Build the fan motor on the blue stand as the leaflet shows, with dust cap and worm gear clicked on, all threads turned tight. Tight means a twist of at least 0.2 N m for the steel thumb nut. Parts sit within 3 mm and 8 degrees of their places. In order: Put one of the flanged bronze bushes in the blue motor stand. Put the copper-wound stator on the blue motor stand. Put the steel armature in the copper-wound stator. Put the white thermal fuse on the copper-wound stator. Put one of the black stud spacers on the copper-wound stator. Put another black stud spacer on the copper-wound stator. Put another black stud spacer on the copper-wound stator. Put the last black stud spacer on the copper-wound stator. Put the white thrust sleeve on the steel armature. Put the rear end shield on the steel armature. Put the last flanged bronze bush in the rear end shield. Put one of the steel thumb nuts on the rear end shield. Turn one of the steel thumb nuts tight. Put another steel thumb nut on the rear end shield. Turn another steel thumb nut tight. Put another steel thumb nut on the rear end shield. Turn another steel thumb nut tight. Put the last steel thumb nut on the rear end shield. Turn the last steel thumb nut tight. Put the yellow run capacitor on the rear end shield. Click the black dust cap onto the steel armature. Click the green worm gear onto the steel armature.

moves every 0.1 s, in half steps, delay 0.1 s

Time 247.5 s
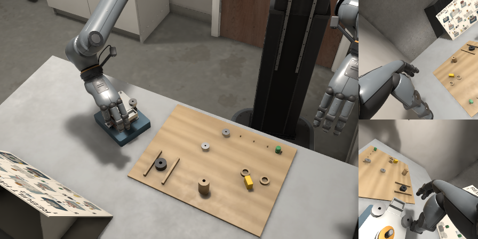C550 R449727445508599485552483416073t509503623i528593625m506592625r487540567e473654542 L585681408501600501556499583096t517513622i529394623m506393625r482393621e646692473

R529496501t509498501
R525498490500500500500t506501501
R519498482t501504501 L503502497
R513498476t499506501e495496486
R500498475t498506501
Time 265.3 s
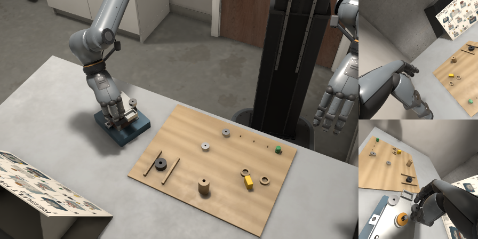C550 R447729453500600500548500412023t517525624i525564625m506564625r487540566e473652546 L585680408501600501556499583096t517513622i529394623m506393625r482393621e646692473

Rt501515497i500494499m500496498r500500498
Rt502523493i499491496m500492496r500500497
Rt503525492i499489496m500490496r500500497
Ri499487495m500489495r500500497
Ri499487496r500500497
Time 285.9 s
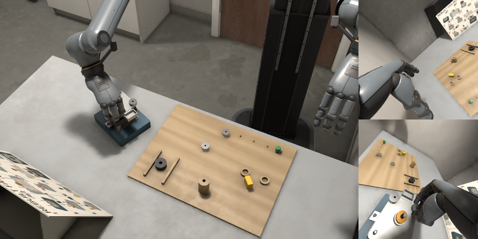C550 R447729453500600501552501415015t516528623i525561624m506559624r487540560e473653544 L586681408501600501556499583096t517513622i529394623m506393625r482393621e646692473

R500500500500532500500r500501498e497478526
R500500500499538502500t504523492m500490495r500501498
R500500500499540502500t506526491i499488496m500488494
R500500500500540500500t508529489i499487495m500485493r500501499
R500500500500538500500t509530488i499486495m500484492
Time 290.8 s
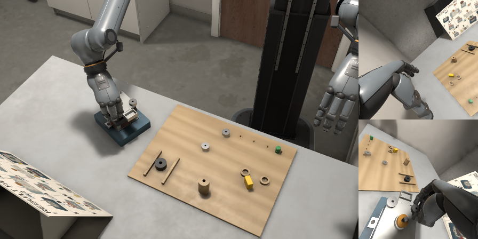C550 R447729453500600500536500407015t514527623i525560624m506558624r487540559e473650548 L586681408500600501556499583096t517513622i529394623m506393625r482393621e646693473

R498500501499540502500t509530489i499485494m500484492
R499500502499530502500t511530489r500501499
R500500500500520500500m500486492r500501499
R500502500500516500500e498486501
R500500500500516500500t513530489r500501499
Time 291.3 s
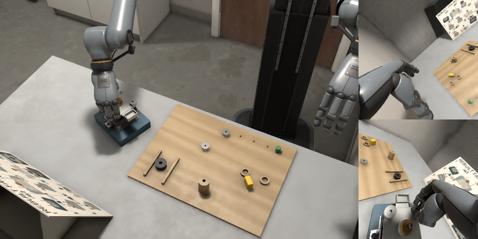C550 R447729453500600500508500400014t511528622i525559624m506558624r487542557e472644552 L586681408500600501556499583096t517513622i529394623m506393625r482393621e646693473

R499500502500514500500
R499500502500514500500t515530489
R499502502500516500500
R500500500500498500500
hold
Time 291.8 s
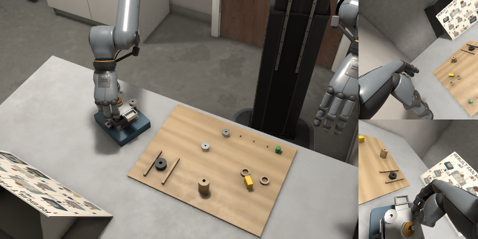C550 R447729453500600500495500400015t515527623i525559624m506558624r486543556e472642553 L586681408500600501556499583096t517513622i529394623m506393625r482393621e646692473

hold
hold
hold
R499500502500518500500
R499500502500534500500e507512519
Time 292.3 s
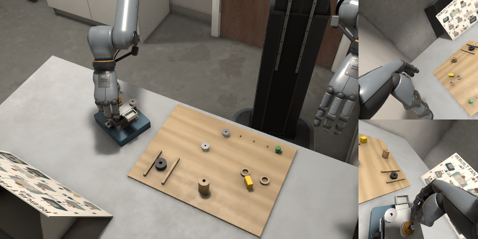C550 R447729453500600500498500400015t518527623i525559624m506558624r486543556e472642552 L586681408500600501556499583096t517513622i529394623m506393625r482393621e646692473

R499500502500540500500
R498500501500542500500
R498502501500542500500
R498502501500540500500
R498502501500532500500
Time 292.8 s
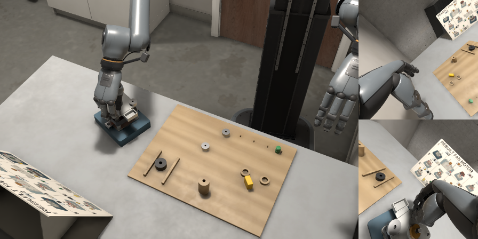C550 R448729453500600501467500406015t516528623i525559624m506560624r486543556e475650557 L586681408500600501556499583096t517513622i529394623m506393625r482393621e646693473

R500500500500490500500
hold
hold
hold
hold
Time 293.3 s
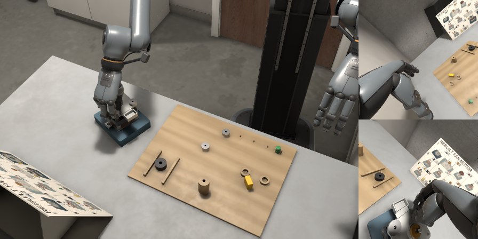C550 R447729453500600501465500406015t517528623i525559624m506560624r486543556e476650558 L586681408500600501556499583096t517513622i529394623m506393625r482393621e646693473

Rt505519495i499491497m500489496
Rt501503499i500498499m500498499
Rt500499500i500501500m500501500
Rt501499500i500502500m500501500
Rt501499500i500502500m500502500
Rt501498500i500502500m500502500
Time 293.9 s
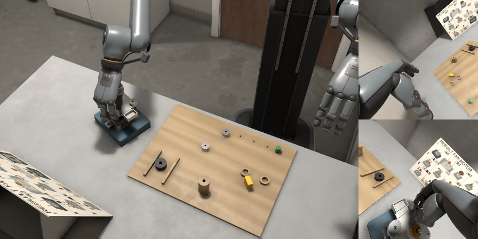C550 R447729453500600501465500406020t516525623i525562625m506562625r486543556e476650558 L586681408500600501556499583096t517513622i529394623m506393625r482393621e646693473

Rt501497500i500505500m500507500r500499503
R500500500t500498500i501506500m500506500r500499505
R501500498t500501500i500504500m500504500r500499505
Rt500502500r500499506
Rr500499505
R498500499r500499504 L502500501
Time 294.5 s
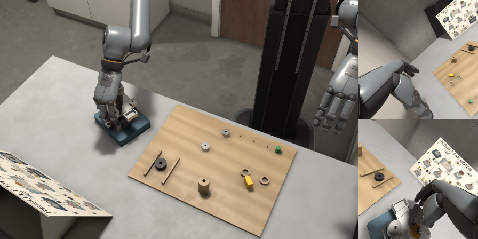C550 R447729453500600501465500406027t517524623i525568625m506568625r487541562e476651558 L586681408500600501556499583096t517513622i529394623m506393625r482393621e646693473

R496502499498490499500t500501500
R498500499499468498500r500500501
R500498500501450498500t500502500
R496494501500444500500 L498500499
R496496501499444502500
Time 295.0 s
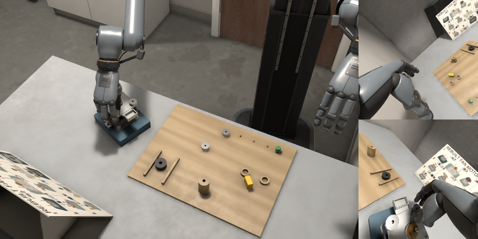C550 R447729453501600500485501401027t517525623i525568625m506568625r487540566e472642554 L586680409500600501556499583096t517513622i529394623m506393625r482393621e646693473

R501496498500444500500
R504498499501440498500
R504498499499440498500t500500501i500496500m500495500
R504500499499448498500t500499500i500495500
R502502499500462500500i500495500m500494500
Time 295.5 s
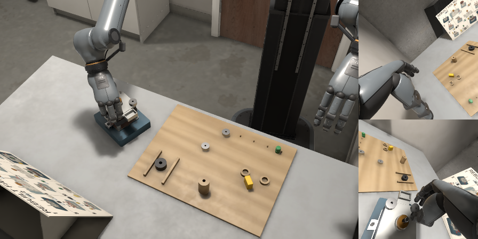C550 R447729453500600500537500407025t517525624i525567625m506567625r487540566e472647547 L586680409500600501556499583096t517513622i529394623m506393625r482393621e646693473

Ri500495500m500494500
Ri500495500m500494500
Rt500501500i500495500m500494500
R499500502500500500500i500500499m500494500
Ri500501499m500496499
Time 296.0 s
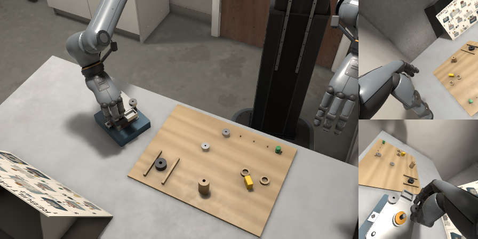C550 R447729452500600500552500415020t517524624i525562625m506558625r487540566e472650544 L586681408500600501556499583096t517513622i529394623m506393625r482393621e646693473

Rt501512498i499493498m500496497r500500499
Rt502521495i499487497m500492495r500500497
Rt501517495i499489497m500493496
R500500500500506500500t502519494i499488496m500492496r500500497
R500500500500520500500t502522493i499486495m500490495r500500497
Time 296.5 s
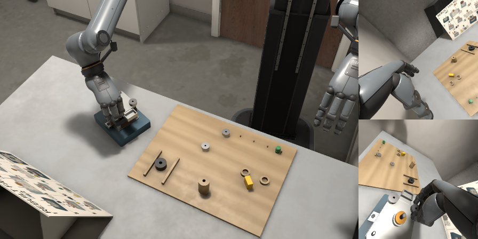C550 R447729452500600500552500415015t517526624i525561625m506556624r487540564e472650544 L586681408500600501556499583096t517513622i529394623m506393625r482393621e646693473

R499500502500534500500r500500497
R499500502500538500500t503524493i499486495m500489495r500500497
R499500502502540501500t505527491i499485494m500488493r500500497
R499500502502540501500t507530489i499484493m500486492
R498500501499540502500t509531488i499484493m500484491r500501498
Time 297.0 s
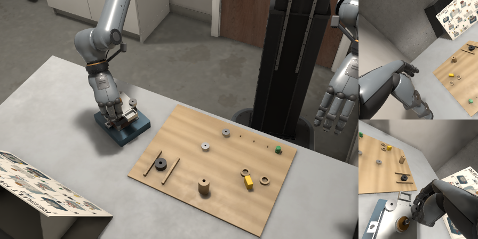C550 R447729452500600500526500404014t513527623i525559625m506557625r487540559e472645549 L586681408500600501556499583096t517513622i529394623m506393625r482393621e646693473

R498500501499542502500i499485494
R499500502500538500500t512531488r500501499
R501500502500526500500
R502500501500518500500t513530489i499483493r500501499
R502500501500516500500e501498504
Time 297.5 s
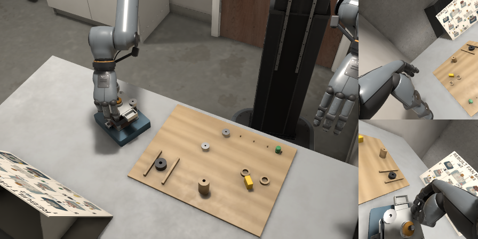C550 R447729453500600500495500400012t510528622i525559624m506556624r487542557e471638551 L585681408501600501556499583096t517513622i529394623m506393625r482393621e646693473

R501500502500516500500
R502498501500496500500t515530488m500486492r500501500e500502500
hold
Rt517530488
R502498501
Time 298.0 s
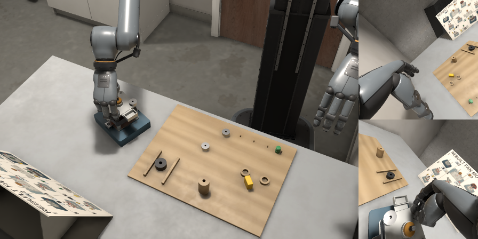C550 R447729453500600500492500400012t510528622i525559624m506555624r486543557e471638551 L585681408501600501556499583096t517513622i529394623m506393625r482393621e646693473

hold
Rt510519495i499489496m500492496
Rt502503499i500498499m500499499
Rt500499500i500501500m500501500
Rt500499500i500501500m500501500
Rt501499500i500502500m500502500
Rt501498500i500502500m500502500
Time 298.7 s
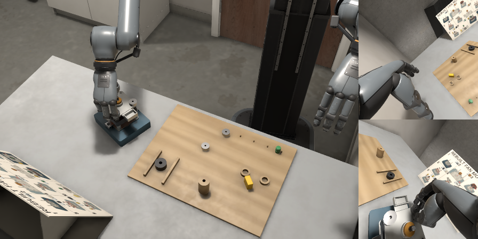C550 R447729452500600500492500400016t510526622i525561625m506557624r486543557e471638551 L585681408501600501556499583096t517513622i529394623m506393625r482393621e646693473

Rt503495500i501507500m500510500r500499503
Rt506496501m500512500r500498506
Rt505499501i500504500m500510500r500497507
Rt503502501m500503500r500498506
Rt502504500
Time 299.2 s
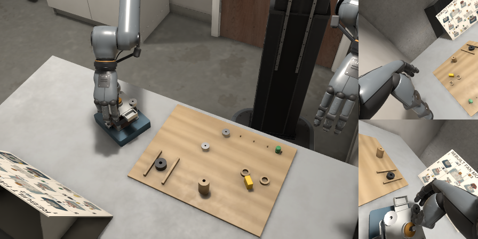C550 R447729452500600500492500400031t515522623i525568625m506569624r487541562e471638551 L586681409500600501556499583096t517513622i529394623m506393625r482393621e646693473

Rt501503500r500500502
Rm500499500
Rt501502500r500500501
R500494500t501502500
R501482498
R505466497t500499500i500502500m500502500
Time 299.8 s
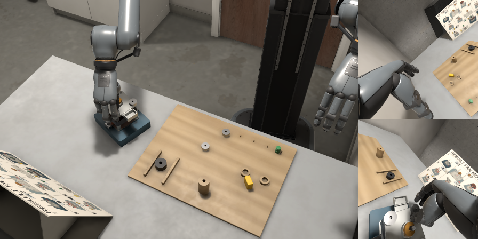C550 R447728453500600500492500400027t517524624i525568625m506568624r487540566e471637551 L586681409501600501556499583096t517513622i529394623m506393625r482393621e646693473

R513454497
R529458493m500502500
R557480486t500499500
R582504480
R597522476
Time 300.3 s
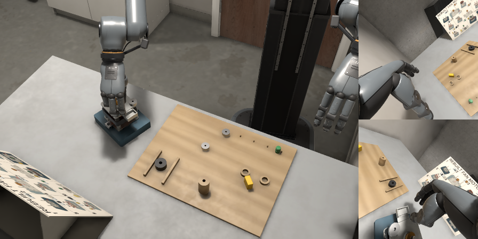C550 R456720450500600500492500400030t517523624i526570625m506570624r487540566e471630552 L586681409500600501556499583096t517513622i529394623m506393625r482393621e646693473

R602532474
R602536474500502500500
R604536474
R602536474
R602536475
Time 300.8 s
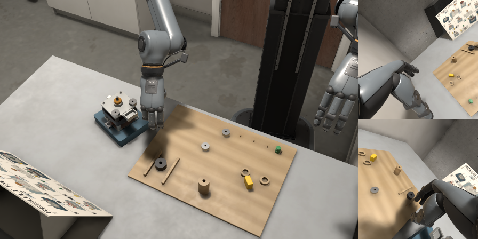C550 R484729444500600500490500400031t517523624i526570625m506570624r487540566e475652554 L586680409501600501556499583096t517513622i529394623m506393625r482393621e646693473

R602538475500500500500
R600540475
R595540476500500500500
R577536481
R553528487
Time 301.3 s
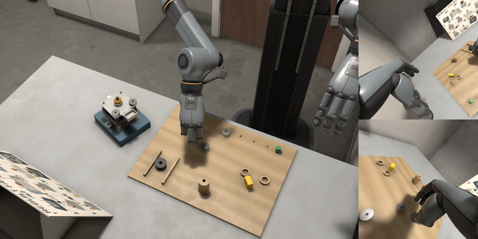C550 R510739437500600500490500400031t517523624i526570625m506570624r487540566e485674547 L586681408501600501556499583096t517513622i529394623m506393625r482393621e646693473

R528520495
R511510499
hold
hold
hold
hold
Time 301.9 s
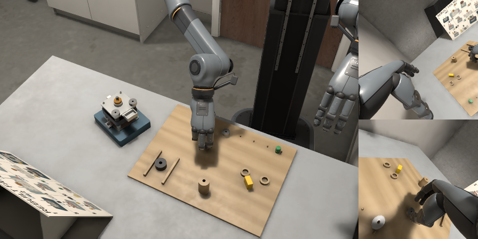C550 R516742436500600500490500400031t517523624i526570625m506570624r487540566e490680545 L586681408500600501556499583096t517513622i529394623m506393625r482393621e646693473

hold
R498500501
hold
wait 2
R500508500
R500516500
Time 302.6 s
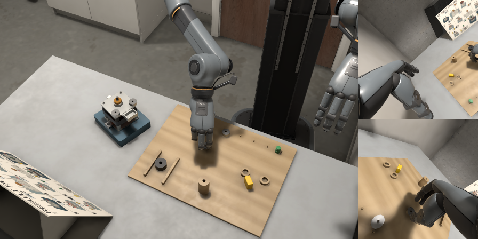C550 R515743436500600500490500400031t517523624i526570625m506570624r487540566e490680545 L586681408500600501556499583096t517513622i529394623m506393625r482393621e646693473

R500530500
R501538498
R500534500
R500522500
R500510500
